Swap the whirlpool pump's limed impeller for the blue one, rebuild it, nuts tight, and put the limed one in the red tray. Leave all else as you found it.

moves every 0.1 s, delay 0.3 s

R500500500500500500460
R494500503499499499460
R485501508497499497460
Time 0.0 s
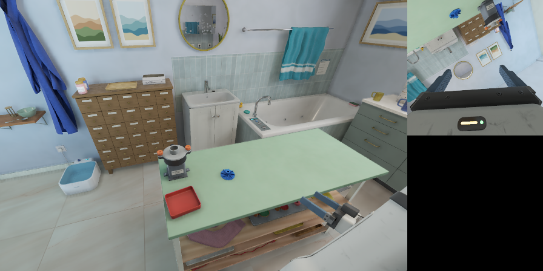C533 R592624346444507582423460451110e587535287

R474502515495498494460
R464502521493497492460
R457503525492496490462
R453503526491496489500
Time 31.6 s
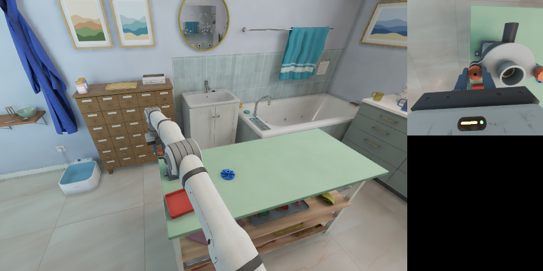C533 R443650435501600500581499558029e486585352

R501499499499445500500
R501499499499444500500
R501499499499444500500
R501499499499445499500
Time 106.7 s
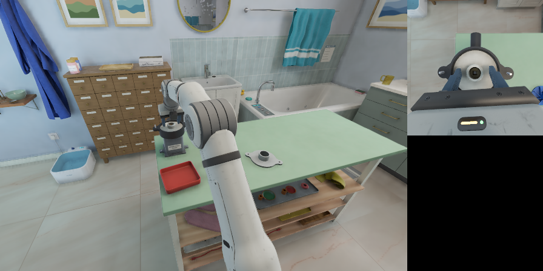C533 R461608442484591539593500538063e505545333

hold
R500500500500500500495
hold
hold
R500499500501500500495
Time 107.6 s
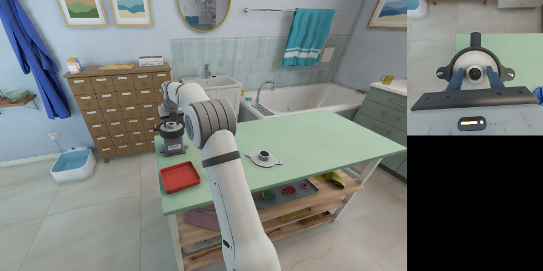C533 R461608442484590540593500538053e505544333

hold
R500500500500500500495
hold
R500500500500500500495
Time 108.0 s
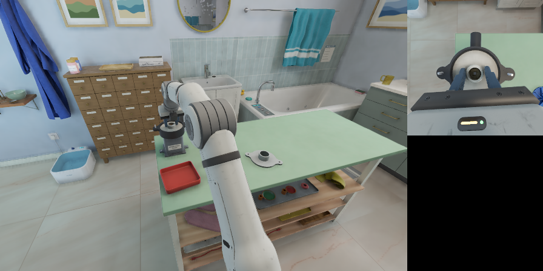C533 R461608442484590540593500538043e505544333

hold
R500500500500500500495
R500499500
R500494500
R500489499
R500484499
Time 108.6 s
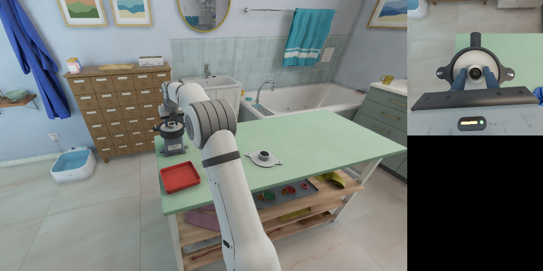C533 R461608442484590540593500538039e505544333

R501482499500501500500
R507477497500503500500
R516474492500505500500
R530482484500506500500
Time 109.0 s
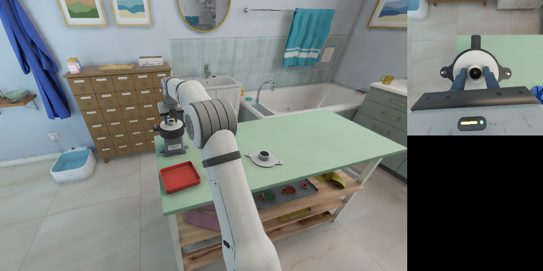C533 R461603442484590540593500538039e505544332

R542493478500506500500
R547499476500506500500
R548502475499506500500
R547506476499506500500
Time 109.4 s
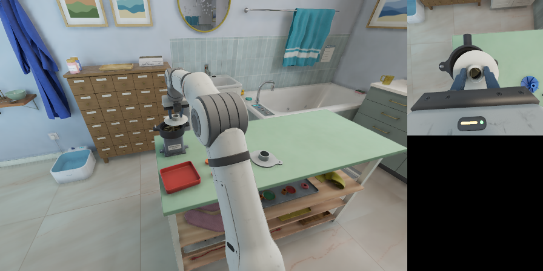C533 R473595436487590541596500529039e511535324

R546510476500506499500
R545514476500506499500
R544518477499506500500
R543522478499506500500
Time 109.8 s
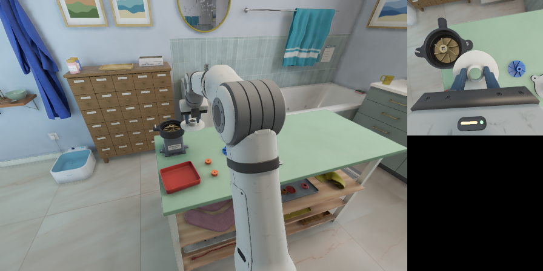C533 R494598425491590542598500521039e520527312

R541525479500506499500
R539528479500506499500
R539530480499506500500
R538531480500506500500
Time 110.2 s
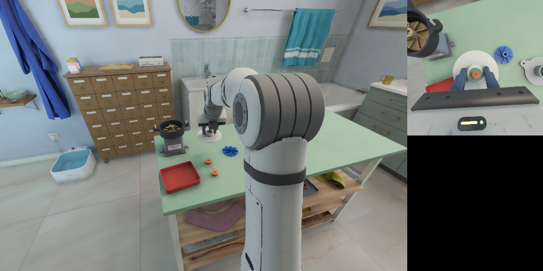C533 R510606417494590542599500513039e525524305

R538531480500506500500
R538531480500506499500
R536532482500506499500
R526535486499506500500
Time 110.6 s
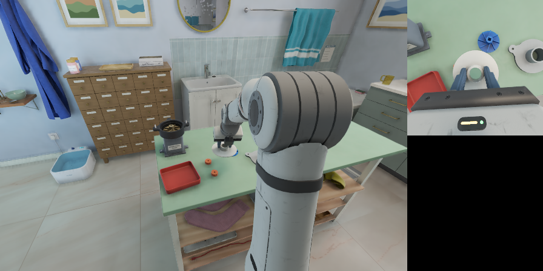C533 R530621407498590543600500503039e531522300

R515536492499505500500
R507531497500504499500
R502523499
R500516499500501500500
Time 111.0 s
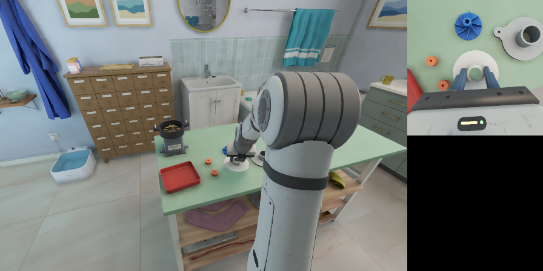C533 R541636401502591542600500495039e534523304

R500511500
R500505500
hold
hold
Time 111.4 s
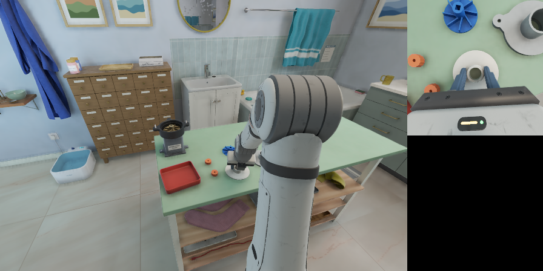C533 R542643401504591542600500492040e534525309

R500504499499500500524
hold
hold
hold
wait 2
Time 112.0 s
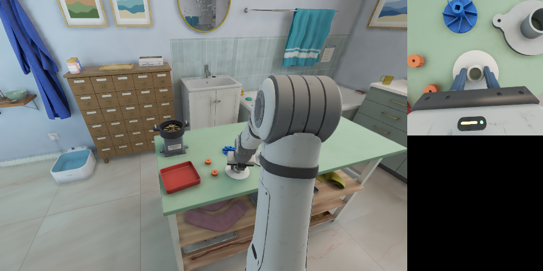C533 R542644400504591542600500492045e534525309

hold
hold
R499490498500500500483
R498479496500499500500
R493468497501497500500
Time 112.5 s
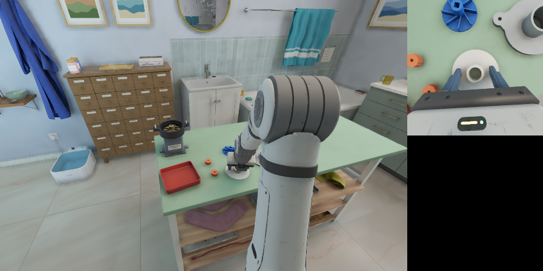C533 R542644400504591542600500492063e534525310

R486463501501495500500
R473465510500494500500
R463470518499493500500
R458474522499493500500
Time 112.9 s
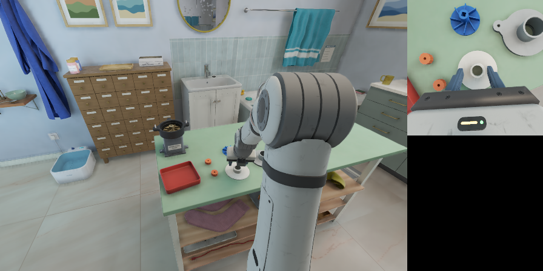C533 R538632400502590543600500496046e533522301

R458474522500494501500
R458473522501494501500
R458474522501493501500
R458474522500493500500
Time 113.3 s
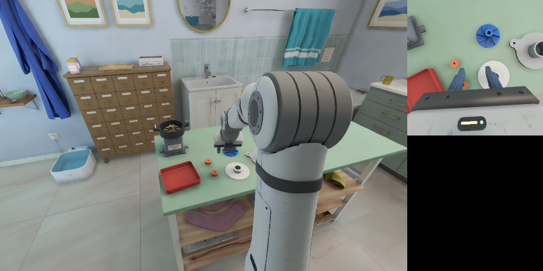C533 R524621407499591542600499505046e530522301

R458473522500493500500
R457476522500493501500
R457478522500493501500
R455481524501493500500
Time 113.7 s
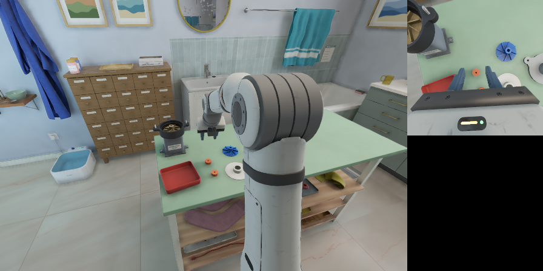C533 R505609417494591542599499515046e525524305

R454485524501493500500
R453490524500494501500
R453495525500494501500
R457501523501493500500
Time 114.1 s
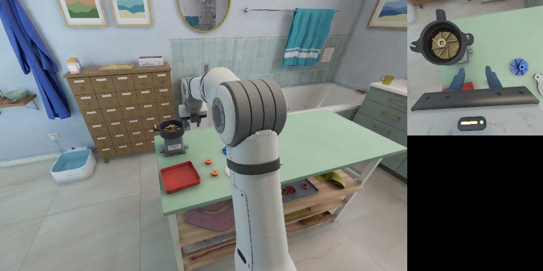C533 R486600427490591541597499525046e518528313

R463506520501494500500
R477510513500496501500
R489513508500497501500
R497508503
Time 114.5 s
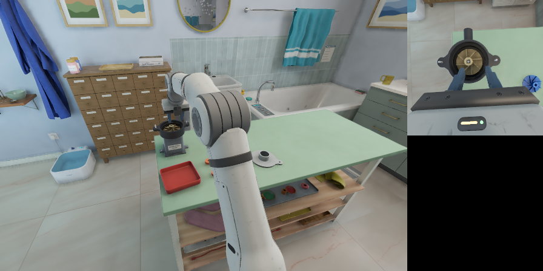C533 R466599437486591540594500534046e509537325

hold
hold
hold
R500506502
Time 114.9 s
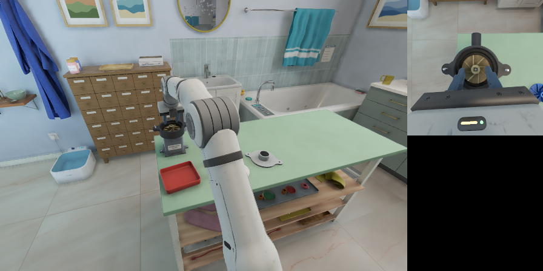C533 R461603440484590539593500538046e506542331

R500512504
R500515504
R499513503
R499511502
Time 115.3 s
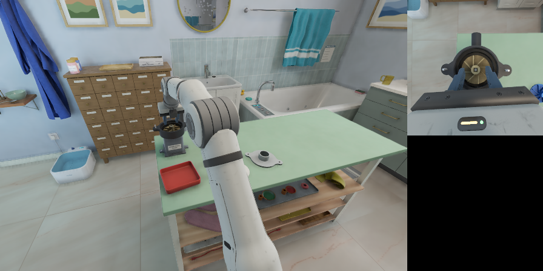C533 R461605441484590539593500538046e505542331

R499510502
hold
R500501500
hold
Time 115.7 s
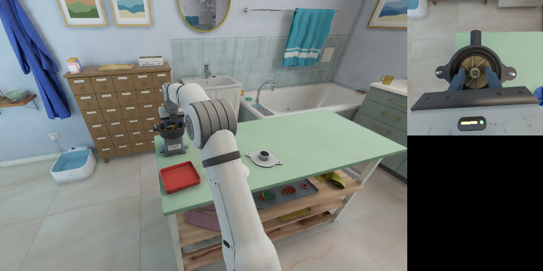C533 R461611442484590539593500538046e505545333

hold
R500500500500500500460
R500500500500500500460
R500500500500500500460
R500499500500500500460
R500499500500500500465
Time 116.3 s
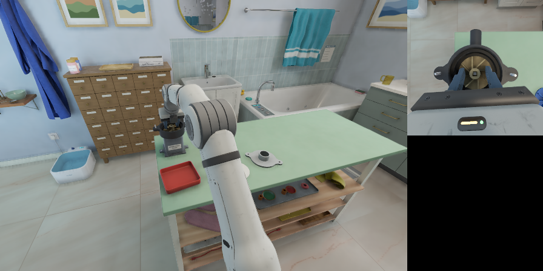C533 R461611442484590539593500538046e505545333

hold
R501500500
hold
R501499500
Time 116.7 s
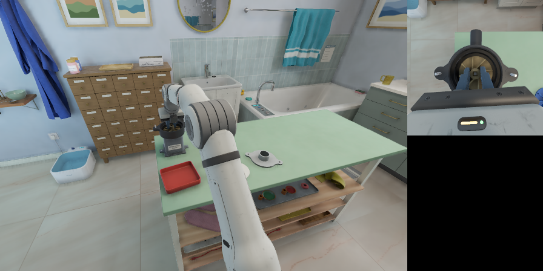C533 R461611442484590539593500538023e505545333

R501497500
R501494500
R501492500
R501489500
R501487500
R501486500
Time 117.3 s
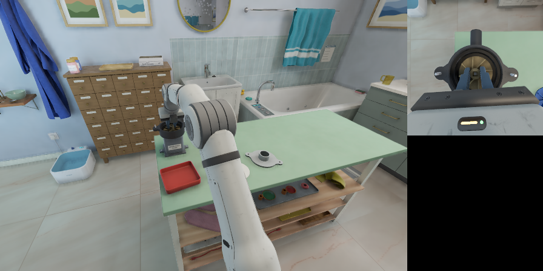C533 R461611442484591539593501538022e505545333

R501487500
R501487500
R501487500
R501488500
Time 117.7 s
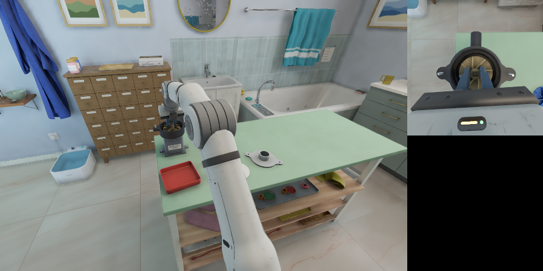C533 R461608442484591538593501538022e505545333

R500492499
R500494499
R500492499
R500491499
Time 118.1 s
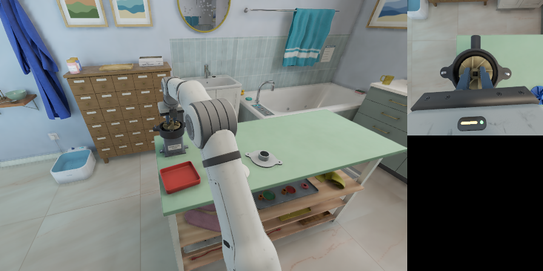C533 R461604442484590540593500538022e505544333

R500495500
R500498500
hold
hold
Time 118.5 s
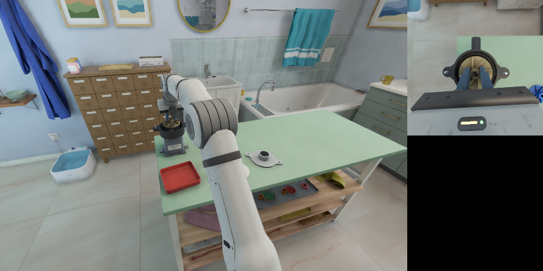C533 R461601442484590539593500538022e505544332

R500492500
R500485498
R503482488500499500500
R507483476
R510490463
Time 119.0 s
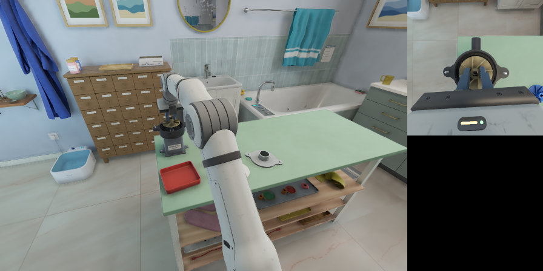C533 R461600442484590539593500538022e505544332

R512501455
R513510453499499499500
R513516454
R512523457499499500500
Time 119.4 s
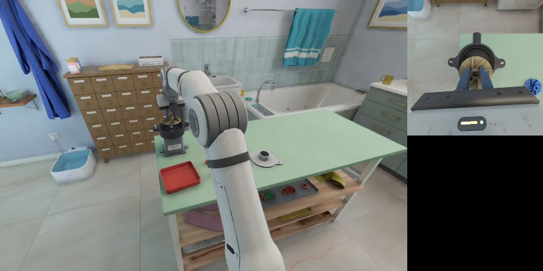C533 R464594430483590540592500538022e510532318

R511529460
R510533463500499500500
R510536465
R510536467499499500500
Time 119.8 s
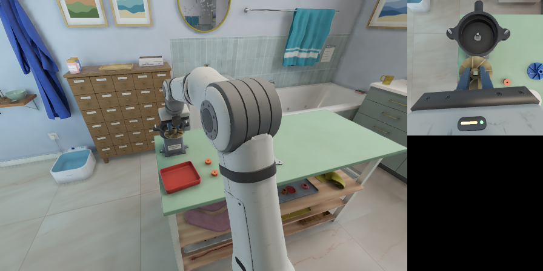C533 R470602411483590539592500540022e516524304

R509536469
R506534475
R504530482500499499500
R503525490
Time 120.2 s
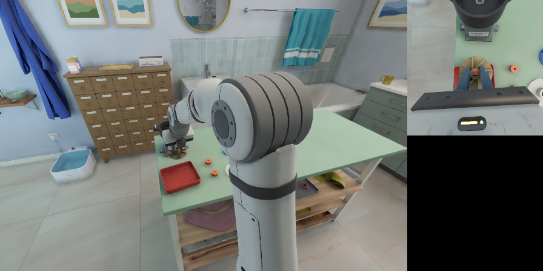C533 R474618396482591539591501541022e518522297

R501518496
R500509499
hold
hold
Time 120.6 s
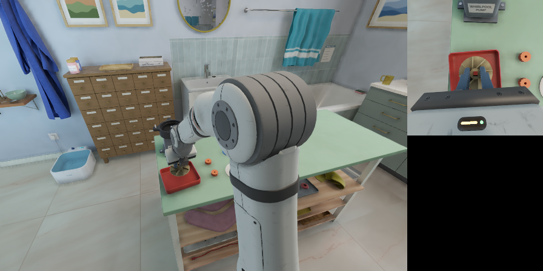C533 R476630389482591538591500542022e517522298

hold
R499508499
R498516498
R498519498
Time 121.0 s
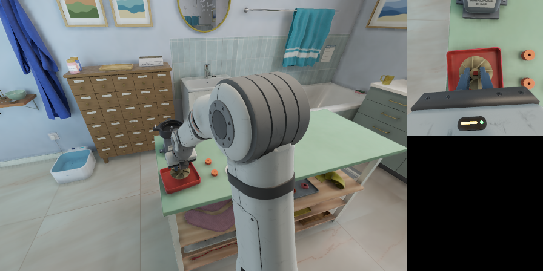C533 R475632389483591538591500542022e517522299

R499518499
R500515500
R500510500
R500505500
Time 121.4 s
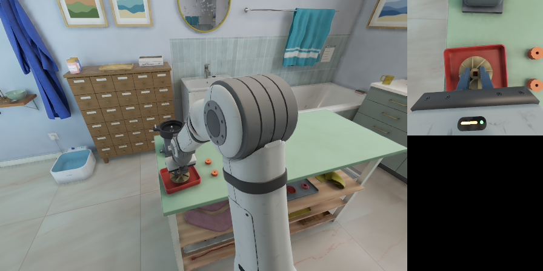C533 R475638388483591538591500542022e515523301

hold
hold
R500504499499500500524
hold
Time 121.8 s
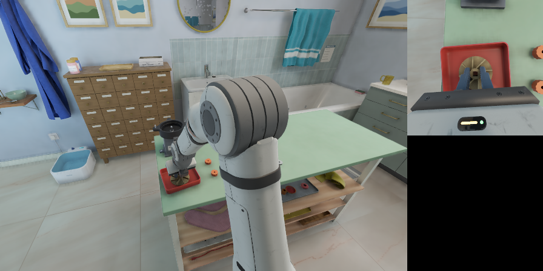C533 R475641388482591538591500542022e514525304

hold
hold
hold
hold
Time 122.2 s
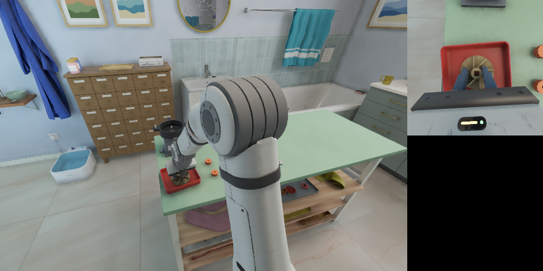C533 R475642388482591538591500542037e514525304

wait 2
R502492499
R505481498500501500500
R512472502501504501500
R521471509500507500500
